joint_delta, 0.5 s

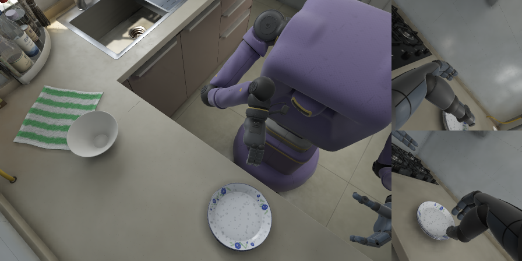R joints 60 16 -39 134 21 -99 36, 509 -53 174, 38 18 -91, 83 37 42, 26, tips 17 19 106, 26 61 106, 7 61 106. L joints 17 19 17 140 55 -59 83, 504 240 217, 43 -90 6, -90 -42 9, 83, tips 17 11 104, 26 -92 107, 7 -92 107. Torso joints 215. Camera 791 -25 846, -33 -29 -90, -62 79 -3

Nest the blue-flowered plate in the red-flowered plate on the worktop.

done
